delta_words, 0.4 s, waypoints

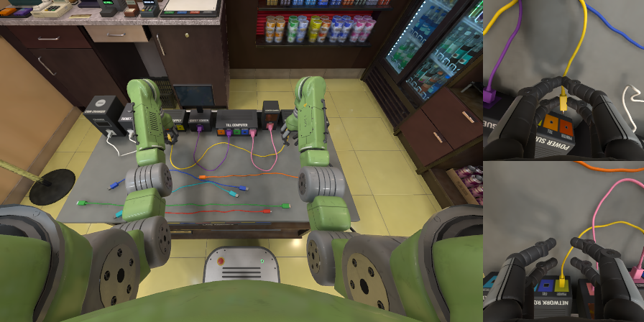R 222 608 486, 0 100 -2, -100 0 -5, 21, tips 18 -18 147, 18 19 147, -18 19 147, -18 -18 147. L -324 620 499, -1 100 1, -90 0 -43, 0, tips 19 2 146, 18 -7 148, -18 -11 145, -18 11 145. Base. Head 0 58. Camera 675, 0 85 53, 100 0 0

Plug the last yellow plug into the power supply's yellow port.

R right 0 tipaway 0t500500500i500500500m500501500r500500500 L right 19 down 1 away 14 cw 18t500469478i500545463m500540470r500460472 B500500500 E499500
